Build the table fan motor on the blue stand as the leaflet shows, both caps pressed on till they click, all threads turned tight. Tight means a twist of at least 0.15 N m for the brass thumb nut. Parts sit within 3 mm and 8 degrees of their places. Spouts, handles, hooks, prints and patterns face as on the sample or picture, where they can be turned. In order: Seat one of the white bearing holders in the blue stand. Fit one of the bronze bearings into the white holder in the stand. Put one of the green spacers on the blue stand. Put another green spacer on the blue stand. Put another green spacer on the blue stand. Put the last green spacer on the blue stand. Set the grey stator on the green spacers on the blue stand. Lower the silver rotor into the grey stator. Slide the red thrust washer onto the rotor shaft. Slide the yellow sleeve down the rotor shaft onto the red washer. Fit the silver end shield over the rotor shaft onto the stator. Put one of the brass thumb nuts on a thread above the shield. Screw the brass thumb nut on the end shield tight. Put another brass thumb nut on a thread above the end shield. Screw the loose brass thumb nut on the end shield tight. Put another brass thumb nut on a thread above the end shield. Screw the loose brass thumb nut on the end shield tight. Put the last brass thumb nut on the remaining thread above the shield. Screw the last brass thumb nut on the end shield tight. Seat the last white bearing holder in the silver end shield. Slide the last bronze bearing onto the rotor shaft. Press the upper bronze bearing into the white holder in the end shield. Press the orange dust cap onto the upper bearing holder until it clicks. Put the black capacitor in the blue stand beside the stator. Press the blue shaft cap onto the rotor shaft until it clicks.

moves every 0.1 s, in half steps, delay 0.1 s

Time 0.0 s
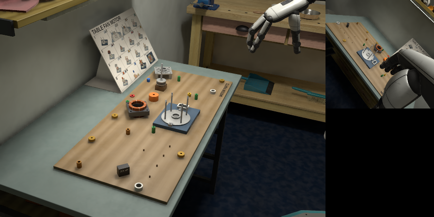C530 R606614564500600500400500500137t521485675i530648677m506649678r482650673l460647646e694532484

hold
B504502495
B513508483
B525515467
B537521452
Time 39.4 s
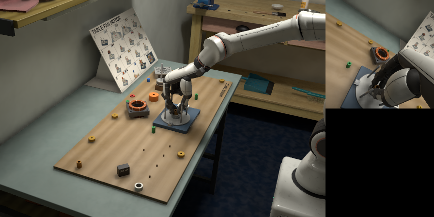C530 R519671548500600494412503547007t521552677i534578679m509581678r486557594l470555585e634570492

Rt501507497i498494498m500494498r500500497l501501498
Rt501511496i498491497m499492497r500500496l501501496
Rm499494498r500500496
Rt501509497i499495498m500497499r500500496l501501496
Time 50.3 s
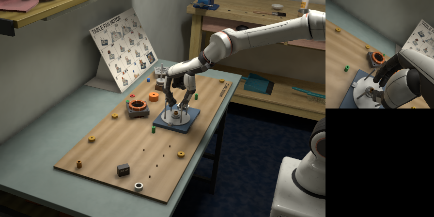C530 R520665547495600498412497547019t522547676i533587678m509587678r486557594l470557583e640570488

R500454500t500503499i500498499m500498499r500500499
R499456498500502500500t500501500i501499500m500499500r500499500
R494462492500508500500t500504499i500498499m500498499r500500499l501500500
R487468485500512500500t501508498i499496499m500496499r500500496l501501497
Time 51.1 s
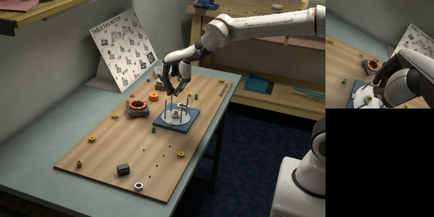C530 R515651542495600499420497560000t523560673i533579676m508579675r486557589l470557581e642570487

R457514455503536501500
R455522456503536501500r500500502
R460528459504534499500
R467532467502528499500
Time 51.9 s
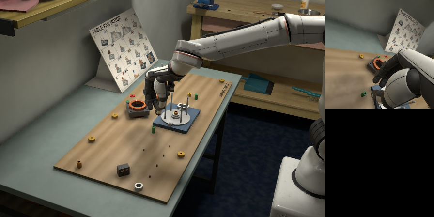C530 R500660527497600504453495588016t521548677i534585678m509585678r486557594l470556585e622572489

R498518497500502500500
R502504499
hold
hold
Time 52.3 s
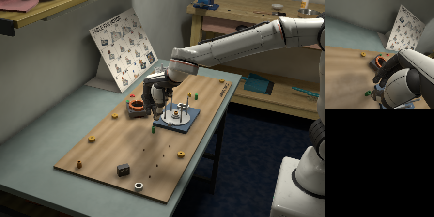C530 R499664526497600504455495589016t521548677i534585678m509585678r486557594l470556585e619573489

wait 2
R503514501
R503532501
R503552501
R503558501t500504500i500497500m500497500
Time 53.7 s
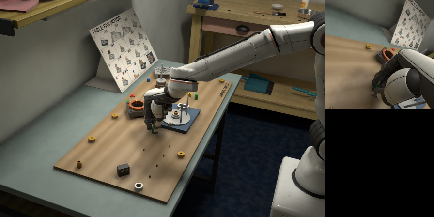C530 R499679526497600504455495589004t521553677i534577679m509579678r486557594l470556585e615574489

Rt501508498r500500496
Ri499497499r500500496l501501496
Rr500500496
Rm500496498r500501496l501501497
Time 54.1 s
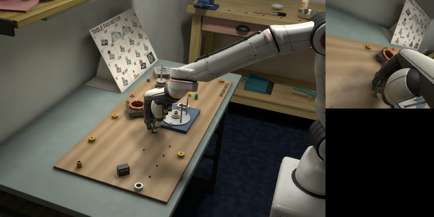C530 R499679526497600504455495589002t521556676i534579678m509579678r486557588l470557579e615574489

Ri499496499r500501496l500501497
Rr500501496l500501497
R501496502t501507498m499496498r499501496l500501497
R501482502t501508498r499501496l500501497
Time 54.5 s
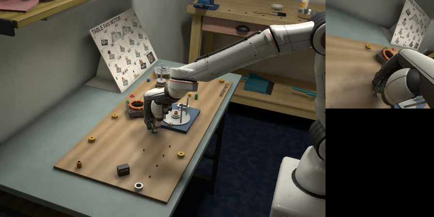C530 R499679526497600504455495589002t521555677i534579678m509579678r486558584l470558576e615574489

R504464502l500501497
R508442504r500502498
R514428510t501508497
R525418519500502500500t501509497i499495498m500496498r500502499
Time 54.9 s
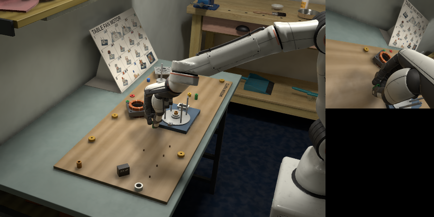C530 R500672526497600505455495589002t521556677i534579678m508579678r486559580l469559573e618573489

R540418531m500495498
R554428543499504498500
R565444552499504498500
R572464560500504500500
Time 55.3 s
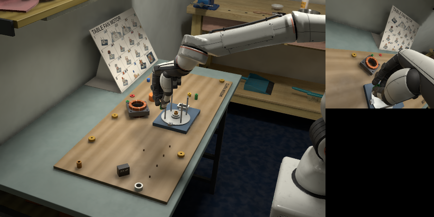C530 R507655533497600504457495590002t522556676i534578678m509579678r486561579l469559572e629571489

R575478560500504500500
R572492555502506499500
R564500551
R549504539501504497500
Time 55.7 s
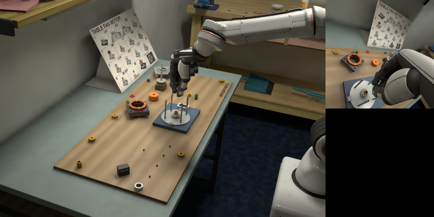C530 R523650545497600504459495591002t522556676i534578678m509579678r486561579l469559572e641570488

R531502525
R515502511
R505500504
hold
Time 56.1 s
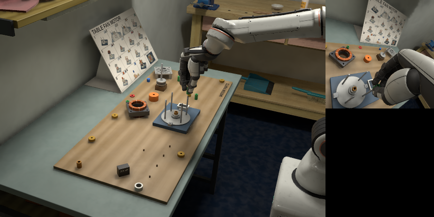C530 R530650551497600504461496592002t522556676i534578678m509579678r486561579l469559572e645570486

hold
R500508500
R500516500501500502500
R500518500
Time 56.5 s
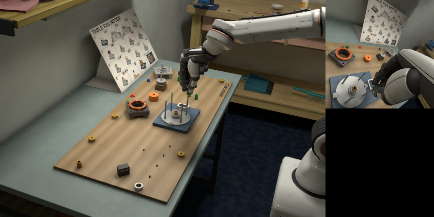C530 R530652551498600504461495592002t522556676i534578678m509579678r486561579l469559572e645570486

R500514500
hold
hold
hold
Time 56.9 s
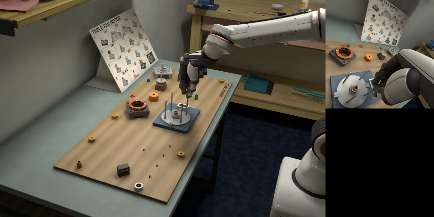C530 R530654551497600505461495592002t522556676i534578678m509579678r486561579l469559572e645570486

R503516501
R503536501
R501550502
R500554500
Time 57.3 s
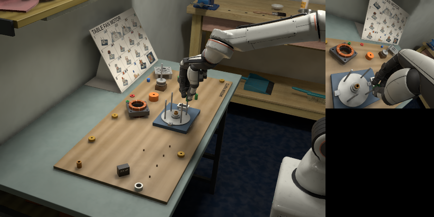C530 R530659551497600505461495592002t522556676i534578678m509579678r486561579l469559572e644570487

R502558499
R500552500t500507498i499497499m500497498
R501538502t500502499i500499499m500499499
R503526501t500499500i500501500m500501500
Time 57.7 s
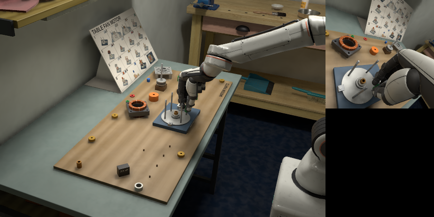C530 R530672551497600505461495592002t521555677i534578678m509579678r486561579l469559572e639570488

Rt500499500i500501500m500501500
R500502500t500498500i500502500m500502500
Rt500498500i500503500m500503500
Rt500495500i500505500m500505500r500499502l500499502
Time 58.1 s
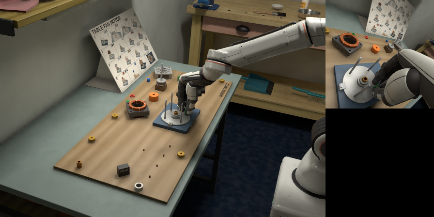C530 R530673551497600505461495592006t521553677i534580678m509581678r486561579l469559572e639570488

Ri500504500r500496504
Rm500502500r500497509l501497507
Rr500499506l501498505
Rr500500504l501497505
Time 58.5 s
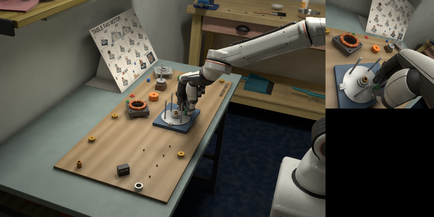C530 R530673551497600505461495592015t521549677i534584678m509585678r486557586l469557577e639570488

R503496501r500500503l501498504
R503480501
R502460499r500500503
R500440500r500500503l500500502
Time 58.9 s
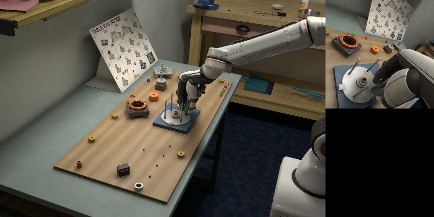C530 R530671551497600505461494592015t521549677i534584678m509585678r486557590l470554582e640570488

R500432500t500499500i500501500m500501500r500500503l500501502
R502436503
R502446506l500501501
R500464517499502498500
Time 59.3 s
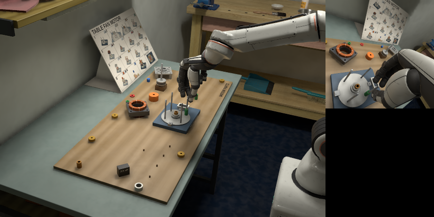C530 R530656552497600505461494592017t521548677i534585678m509586678r486557593l470555584e644570486

R499480530500506500500
R497490553500508500500
R498492574500510500500
R497496594500514500500
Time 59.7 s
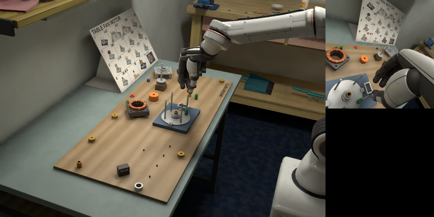C530 R529653560498600504465495593017t521548677i534585678m509586678r486557593l469555584e641570487

R495500605500516500500
R495504610503516501500
R496506612503516501500
R496508612503516501500
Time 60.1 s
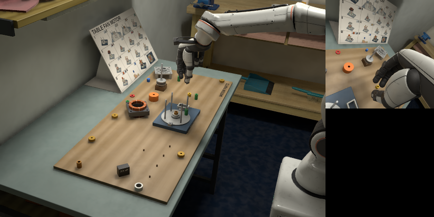C530 R528653583499600504476496597017t521548677i534585678m509586678r486557593l469555584e630571494

R497510609503516501500
R497512609503516501500
R495514610504516502500
R494516608504516502500
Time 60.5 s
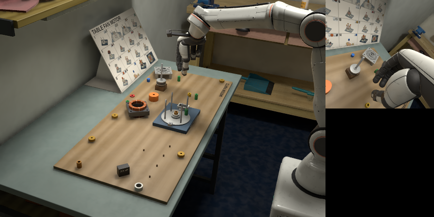C530 R527656607499600503487497599017t521548677i534585678m509586678r486557593l469555584e618575506

R495518605504516499500
R496522597504514499500
R497524587504512502500
R498522564504510502500
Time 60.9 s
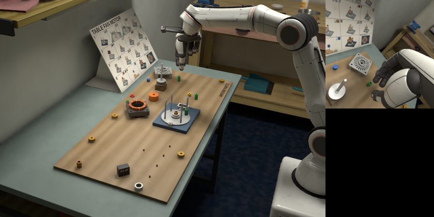C530 R526661629500600504498496600017t521548677i534585678m509586678r486557593l469555584e607584520

R498520540
R500512517503502501500
R499502503503502501500
hold
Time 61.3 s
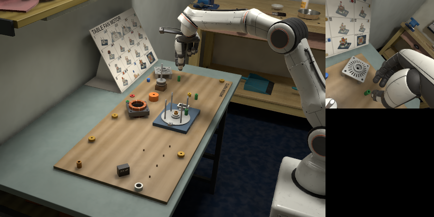C530 R526664637500600504502496600017t521548677i534585678m509586678r486557593l469555584e602589527

hold
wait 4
R501498497
hold
hold
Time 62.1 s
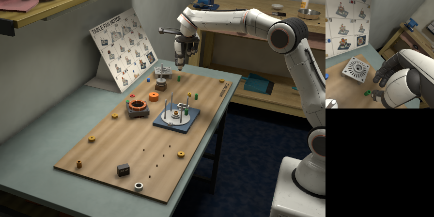C530 R525664637500600505502495600017t521548677i534585678m509586678r486557593l469555584e602589527

hold
R502514499
R502530499
R502548499
R502554499t500503500i500499500m500498500
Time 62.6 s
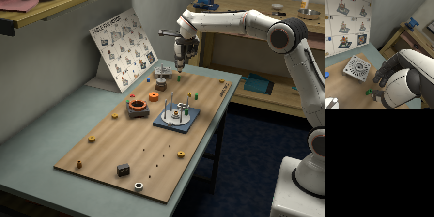C530 R525668636500600505502495600017t521548677i534585678m509586678r486557593l469555584e602590527

R502548496t500505500i500496500m500495500
R501532497t500505500
R502514499t500505500i500496500m500495500
Rt500504500i500496500m500495500
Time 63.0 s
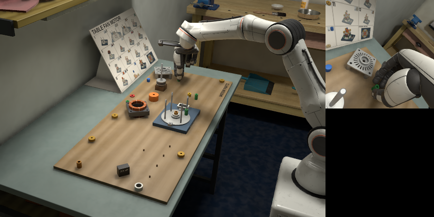C530 R525678636500600505502495600009t521552677i534582678m509582678r486557593l469555584e601591528

R502496499t500504500i500496500m500495500
Rt500499500i500496500m500501500
hold
Rt500506498i499499499m500497498
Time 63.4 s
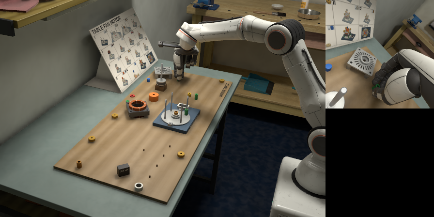C530 R525678636500600505502495600005t521553677i534578678m509579678r486557593l469555584e601591529

Rt501511497i499499499m500494498r500500496l501501497
Rt501509498m500495499l501501496
Ri499497499r500500496
Rr500500496l501501496
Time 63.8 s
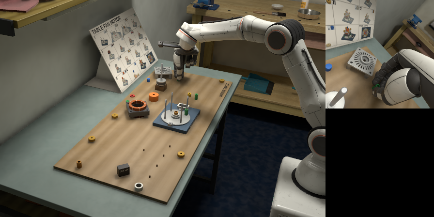C530 R525678636500600505502495600002t522555677i534579678m509578678r486557590l470556582e601591529

Rr500500496
Rr499501496l500501497
R502496499r499501496l500501497
R502486496
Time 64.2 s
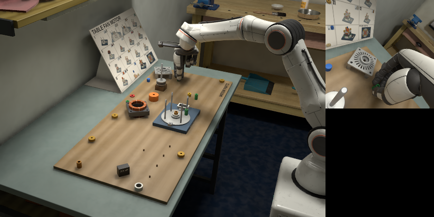C530 R525678636500600505502495600003t522555677i534579678m509578678r486558585l470557577e601591529

R502476492500498500500r500501496l500501497
R498472482500496500500
R497476471500494500500
R495470450500490500500m500496498r500502499l500500499
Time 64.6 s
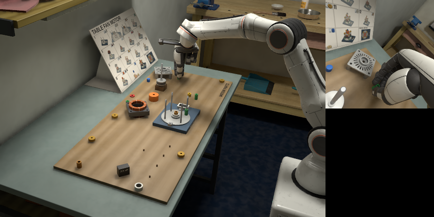C530 R525675635500600505501495600003t522555677i534579678m509578678r486558582l469559574e602590527

R494464431500486500500
R490462415500482500500
R489464403500478500500t500508497m499495498r499501499
R489466399497478499500t500509497i499496499
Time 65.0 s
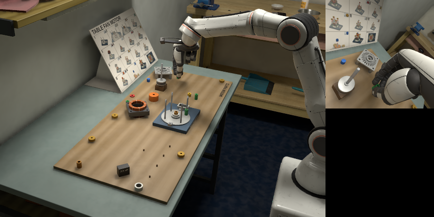C530 R523668621499600506491494599003t522555677i534579678m509578678r486560581l469559573e607582518

R490466400497478499500t500510497l500501499
R490468400497478499500i499495498r500501499
R488468397497478499500
R488470397497478499500
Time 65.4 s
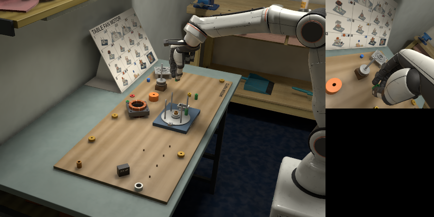C530 R521661600498600506474494596002t522556677i533579678m508578678r485561580l468560573e617575506

R489472399497478499500
R490472400497478499500
R489472399497478499500
R489474406497480499500
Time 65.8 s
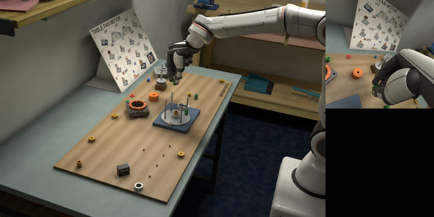C530 R518655578498600506459494591002t521555677i534579678m508578678r486561579l468560572e626572496

R491478416497482499500
R494484438497486499500
R495488457497490499500
R498494479
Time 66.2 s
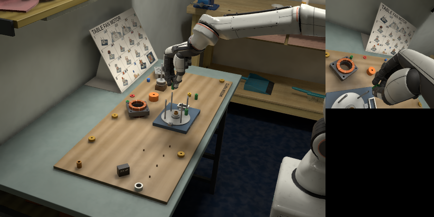C530 R516650559497600506447494584002t521555677i534579678m508578678r486561579l468560572e634570491

Rt500508497i499497499
Rt499506498i500498500m500496498
hold
hold
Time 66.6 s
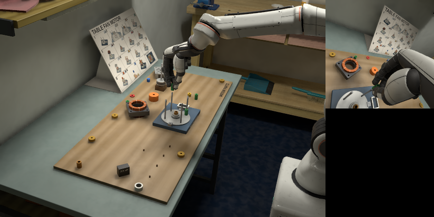C530 R516650557497600505446495584002t521555676i534579678m508578678r486561579l468560572e634570491

Ri499497499
hold
hold
hold
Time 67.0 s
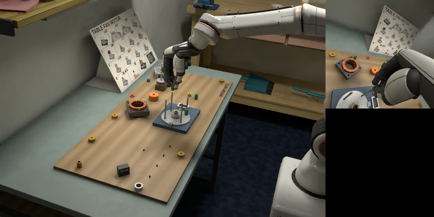C530 R516650557497600504446495584002t521555677i534579678m509578678r486561579l468560572e634570491

R500508500t500508498
R500518500m500495498
R500520500
R501514502i499497499
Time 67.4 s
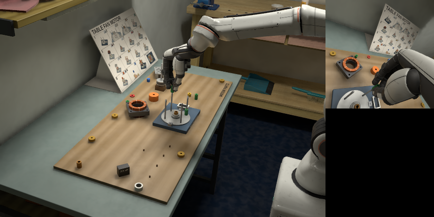C530 R516653557498600504446495584002t521555677i534579678m509578678r486561579l468560572e633571491

hold
R503502501499500503500
R502498499
Rt500509497
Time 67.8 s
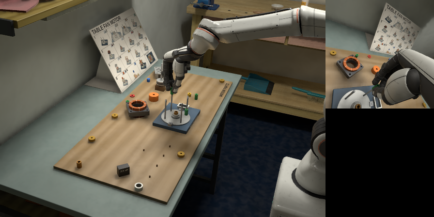C530 R516654557496600504446495584002t521555677i533579678m509578678r486561579l468560572e633571491

hold
hold
R503516501
R503534501
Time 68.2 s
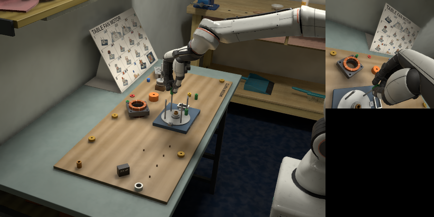C530 R515654557496600504446494584002t521555677i533579678m509578678r486561579l468560572e633571491

R502550499i500496498m500494497
R500554500
R500556500
R503552501t500507498i499498499m500496498
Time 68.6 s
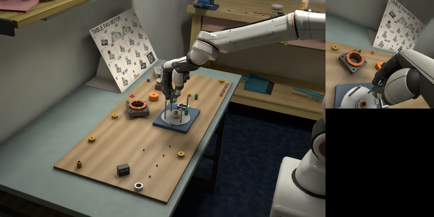C530 R515665557497600504446495584002t521555677i534578677m509577678r486561579l468560572e631571492

R503538501500500500500t500503499i499500500m500499499
R502524499t500499500i500501500m500501500
R500510500i500501500m500501500
Rt500498500i500502500m500502500
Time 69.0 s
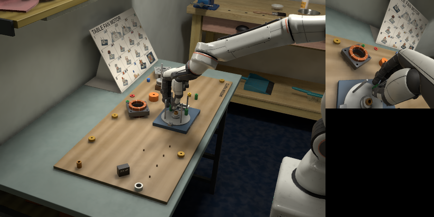C530 R515673557497600504446495584004t521554677i534580678m509579678r486561579l468560572e628571493

Rt500498500i500503500m500503500
Rt500495500i500505500m500506500r500499502l500499502
Rr500500505l500500504
Ri500502500r500498505l501498505
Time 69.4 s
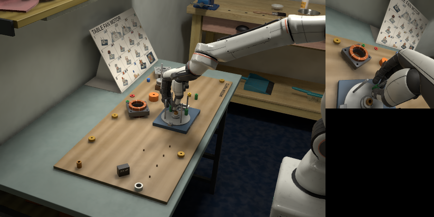C530 R515673557497600504446495584014t521549677i534584677m509584678r486560582l468559574e628571493

Rr500497509l502497508
Rl501498505
R503496501r500501505l500500504
R503482501r500500503l500500502
